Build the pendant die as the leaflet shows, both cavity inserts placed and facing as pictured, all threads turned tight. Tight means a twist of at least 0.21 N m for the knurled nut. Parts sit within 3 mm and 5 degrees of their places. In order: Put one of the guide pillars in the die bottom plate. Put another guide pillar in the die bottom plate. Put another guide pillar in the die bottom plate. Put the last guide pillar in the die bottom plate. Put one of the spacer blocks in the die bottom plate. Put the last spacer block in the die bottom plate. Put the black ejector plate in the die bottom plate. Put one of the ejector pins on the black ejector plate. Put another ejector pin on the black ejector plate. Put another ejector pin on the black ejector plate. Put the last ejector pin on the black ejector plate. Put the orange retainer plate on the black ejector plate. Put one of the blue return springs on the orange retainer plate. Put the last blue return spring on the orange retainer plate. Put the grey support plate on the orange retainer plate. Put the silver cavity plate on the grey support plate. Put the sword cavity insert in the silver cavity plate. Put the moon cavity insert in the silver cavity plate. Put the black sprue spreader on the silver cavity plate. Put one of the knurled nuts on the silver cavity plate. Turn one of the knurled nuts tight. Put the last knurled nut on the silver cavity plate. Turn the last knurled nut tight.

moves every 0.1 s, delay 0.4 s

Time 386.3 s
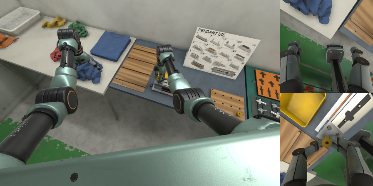C560 R534672379500600500540500408018t500482645i512516646m488518646e548604301 L422646373500600500599500514126t500575645i512426647m488426647e433592294

R500499498501463500500m500502500
R500499498500453500500i500502500
R500499498500448500500t500499500i500502500
R500499498500446500500i500502500m500501500
R500498497500446500500t500499500
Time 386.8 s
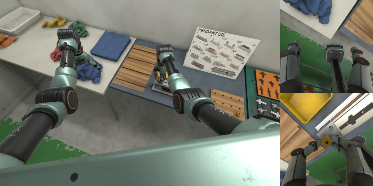C560 R534671379500600500559500419025t500478646i512519646m488521646e548604301 L422646374500600500599500514126t500575645i512426647m488426647e433592294

R500498497500447500500
R501499497500446500500
R501499498500448500500
R501499498500447500500
R501498499500446500500i500501501
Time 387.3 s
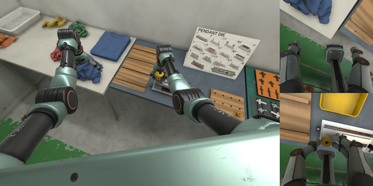C560 R534671379500600500600500499028t500477646i512522646m488522646e548604300 L422646374500600500599500514126t500575645i512426647m488426647e433592294

R501498498500447500500
R501498499500446500500i500501500
R501499498500447500500
R501499499500447500500
R501499498500446500500
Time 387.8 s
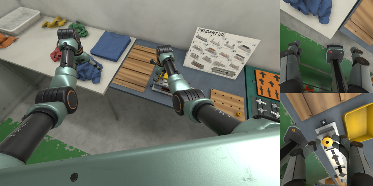C560 R534671378500600500555500583029t500476646i512522646m488523646e548604300 L422646374500600500599500514126t500575645i512426647m488426647e433592294

R501498499500447500500
R501499499500448500500
R501498499500447500500
R501498499500447500500
R501499499500447500500
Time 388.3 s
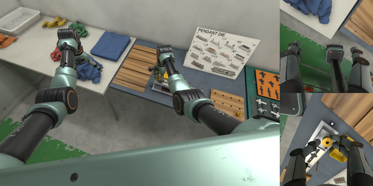C560 R534671378500600500460500591030t500476646i512523646m488523646e548605300 L422646374500600500599500514126t500575645i512426647m488426647e433592294

R500499499500448500500
R500499499500447500500
R500498499500446500500
R500498499500447500500
R500499499500446500500
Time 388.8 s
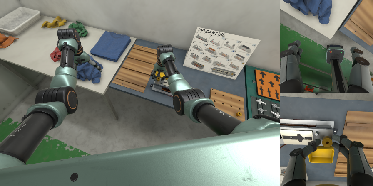C560 R535671379500600500401500517030t500476646i512523646m488523646e548604300 L422646374500600500599500514126t500575645i512426647m488426647e433592294

R500499499500446500500
R500499499500447500500
R499499499500451500500
R500499498500470500500
R500498498500489500500
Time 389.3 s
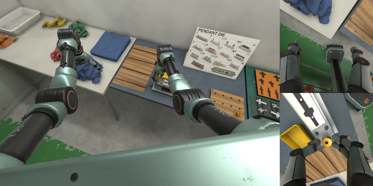C560 R534671379500600500432500426030t500476646i512523646m488523646e548604300 L422646374500600500599500514126t500575645i512426647m488426647e433592294

hold
hold
Rt500504500i500496500m500497500
R500499499500502500500t500505500m500496500
R500499499500503500500t500505500i500496500
